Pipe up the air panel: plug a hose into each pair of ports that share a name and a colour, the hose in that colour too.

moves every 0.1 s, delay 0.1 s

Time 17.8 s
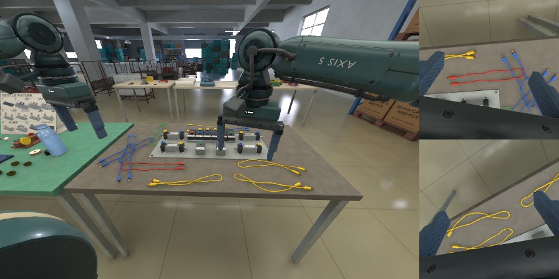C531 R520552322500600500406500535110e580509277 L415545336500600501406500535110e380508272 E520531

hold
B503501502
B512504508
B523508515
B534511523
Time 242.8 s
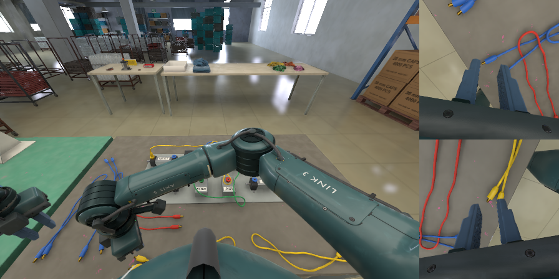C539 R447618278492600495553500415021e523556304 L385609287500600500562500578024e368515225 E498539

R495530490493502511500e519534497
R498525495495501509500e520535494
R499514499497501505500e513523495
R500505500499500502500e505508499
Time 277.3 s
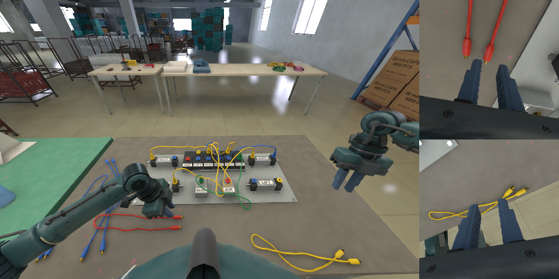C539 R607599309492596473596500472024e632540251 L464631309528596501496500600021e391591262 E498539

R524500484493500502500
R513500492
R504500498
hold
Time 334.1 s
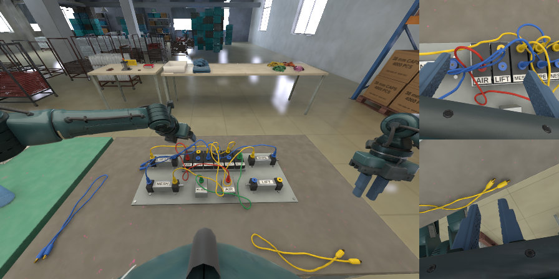C539 R613598304490594467596500472024e632540248 L465591369512582557598500480105e395534295 E498539

L449485496493491501500e477490480
L449485496493491501500e479490480
L451485496494491501500e483490482
L455486496494492501500e486493484
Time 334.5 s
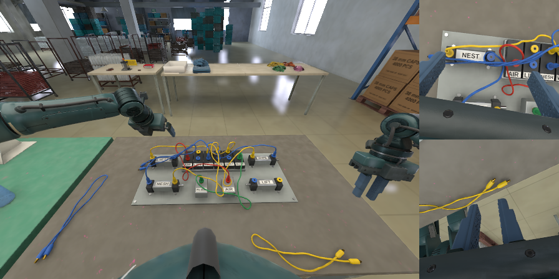C539 R613598304490594467596500472024e632540248 L442584367504587549600499493108e386530287 E498539

L462487496494493501500
L472490497496494500500
L485494499498496500500
L495498500
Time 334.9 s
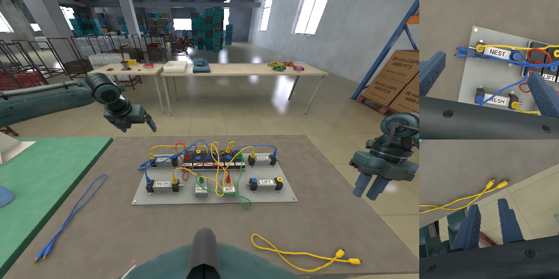C539 R613598304490594467596500472024e632540248 L428579366499590543600499503108e382528283 E498539

hold
hold
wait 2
L500500501
hold
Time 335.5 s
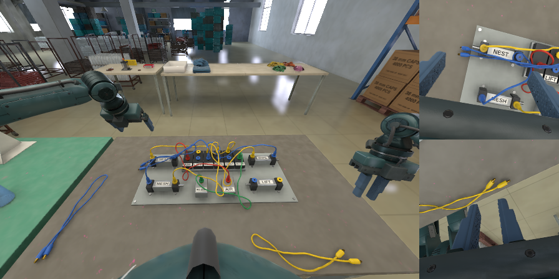C539 R613598304490594467596500472024e632540248 L427578366499590543600500504108e383528283 E498539

hold
hold
L495508503497498499460
L490517507493495499460
L486523509490492498460
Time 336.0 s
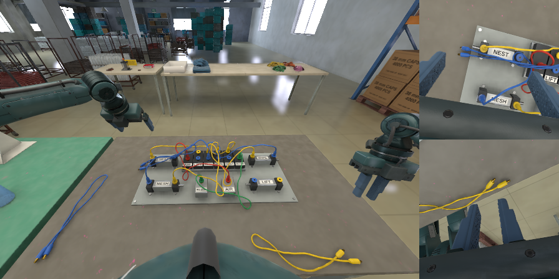C539 R613598305490594467596500472024e632540248 L426581367498592540600499506101e384529285 E498539

L485524510489491498460
L486524508488490497460
L488522507488490497460
L491519505488490498460
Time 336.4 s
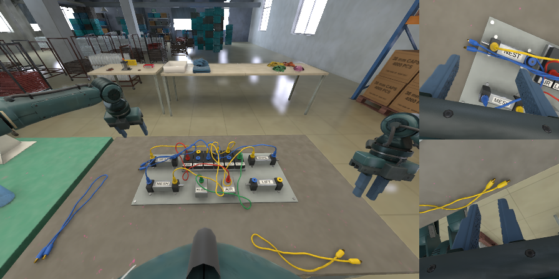C539 R613598304490594467596500472024e632540248 L420591371498597523598498520065e390534291 E498539

L493516503488490498460
L496513501488490498500
L498510499489488498500
L499505499494474498500e511501507
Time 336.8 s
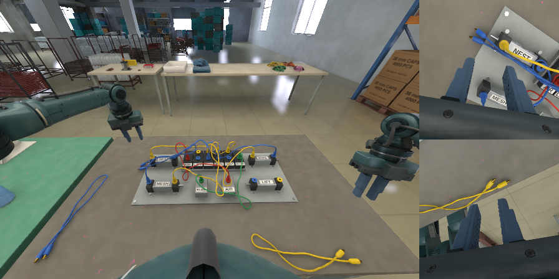C539 R613598304491594467596500472024e632540248 L417598372499600504594499535029e399537298 E498539

L499501500498458499500e505497503
L500499500500451500500
L500500500501451501500
L500501500500450501500
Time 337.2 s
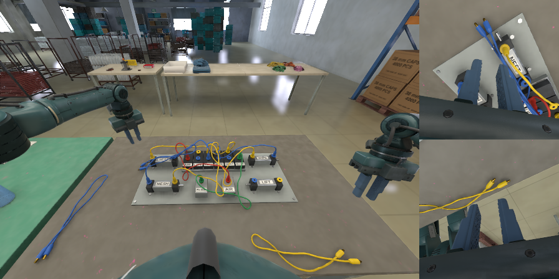C539 R613598304490594467596500472024e632540248 L417599372500600500556500583021e400537299 E498539

L500500500500449500500e501497500
L500500500501450500500
L500499500501450500500
L500500500500450500500e501498500
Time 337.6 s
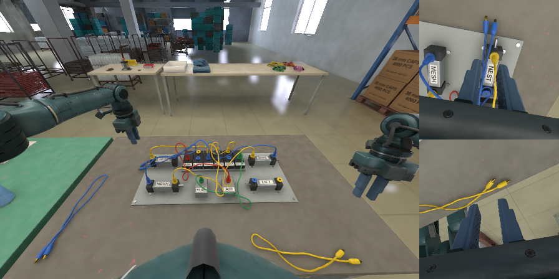C539 R613598304490594467596500472024e632540248 L417599372500600501485499599021e400536299 E498539

L500500500500449500500
L500500500500450500500
L500500500500450500500e501498500
L500500500500450500500
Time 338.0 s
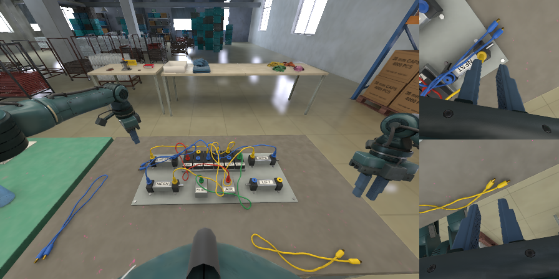C539 R613598304490594467596500472024e632540248 L417599371500600500421500561021e400535299 E498539

L500500500500450500500
L500500500500450500500e501496500
L500500500500450501500
L500499500500450501500
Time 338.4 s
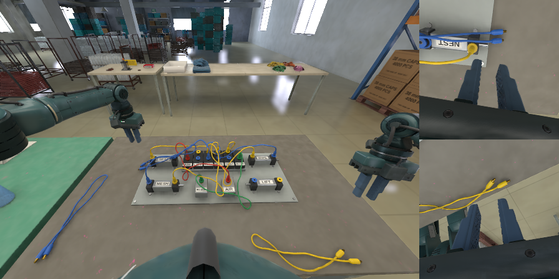C539 R613598304490594467596500472024e632540248 L417599372500600500400500490021e401534299 E498539

L500501500500450500500
L499501500501449500500e499498499
L499502500501452500500
L498511501501464501500
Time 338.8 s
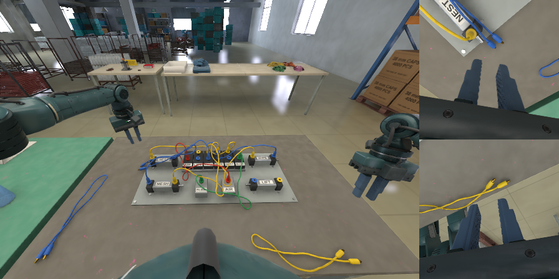C539 R613598304490594467596500472024e632540248 L417599372500600500433500425021e401534299 E498539

L496523503501477503500
L495529504501483503500
L496528504501485503500
L496526502501485503500e508510506
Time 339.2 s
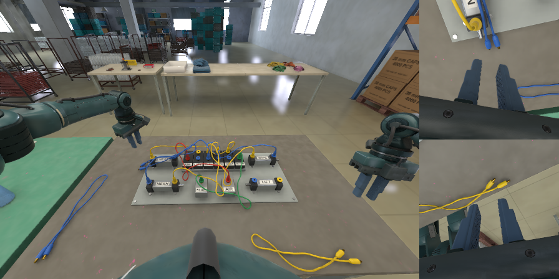C539 R613598304490594467596500472024e632540248 L415608373497600501465499406021e403539301 E498539

L497524502501485503500
L498521502501486503500
L498520501501487503500
L498518501501490502500
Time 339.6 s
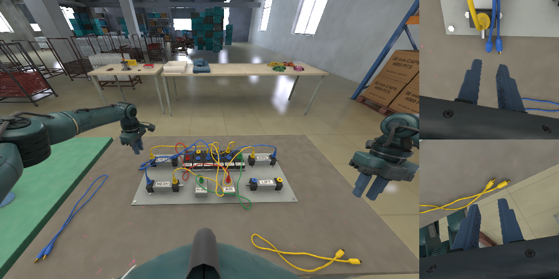C539 R613598304490594467596500472024e632540248 L414619374492600500486499401021e407544303 E498539

L499516500501494501500
L500509500501497501500
hold
L500500500500500500500
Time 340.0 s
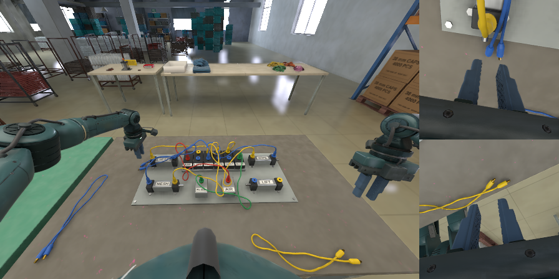C539 R613598304490594467596500472024e632540248 L414624374490599501495500400021e408546303 E498539

hold
hold
L499507500
L497515499500501500500
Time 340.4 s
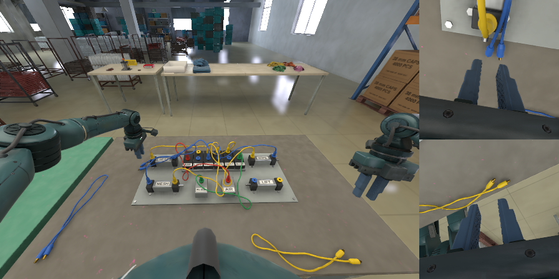C539 R613598304490594467596500472024e632540248 L414624374490600501495500400021e408547303 E498539

L496521499
L496524499500501500500
L497524500500501500500
L498521500500501500500
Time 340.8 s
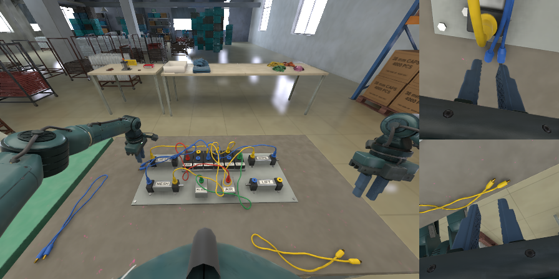C539 R613598304490594467596500472024e632540248 L412634373490600500493500400021e411554303 E498539

L500516500
L501512499
L501506500
hold
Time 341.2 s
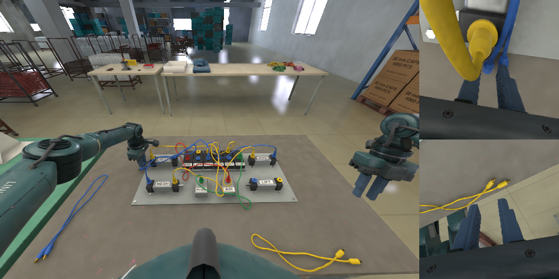C539 R613598304490594467596500472024e632540248 L412640373490600500492500400021e414558304 E498539

hold
L500500500500500500479
hold
hold
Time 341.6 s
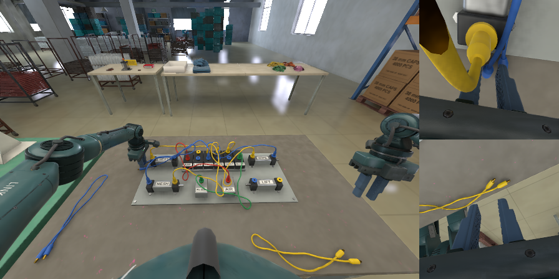C539 R613598304490594467596500472024e632540248 L412641373490600501492500400013e414558304 E498539

hold
hold
hold
hold
